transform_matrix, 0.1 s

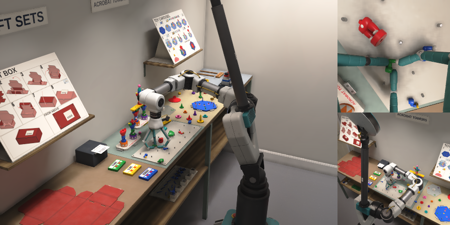R 534 41 -22, 1 0 -100, -54 84 0, 19, tips 0 -17 166, 13 8 167, -13 7 166. Camera -228 1682 1002, 35 -84 -40, -92 -39 0
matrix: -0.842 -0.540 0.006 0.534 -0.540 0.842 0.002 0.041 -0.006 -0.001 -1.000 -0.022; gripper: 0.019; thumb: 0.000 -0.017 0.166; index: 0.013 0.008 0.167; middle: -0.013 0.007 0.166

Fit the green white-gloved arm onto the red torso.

matrix: -0.827 -0.562 0.016 0.536 -0.562 0.827 -0.001 0.041 -0.013 -0.010 -1.000 -0.011; gripper: 0.004; thumb: 0.000 -0.014 0.165; index: 0.010 0.006 0.165; middle: -0.011 0.006 0.165
